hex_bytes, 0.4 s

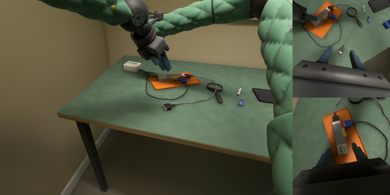R 86 324 784, 58 81 8, 14 0 -99, 66. L 59 211 523, 46 82 35, 60 0 -80, 56. Camera 1223, 0 57 82, 100 0 0

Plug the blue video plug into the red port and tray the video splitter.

8287F477D7FB7BB7F86768017FD8068008008007E5
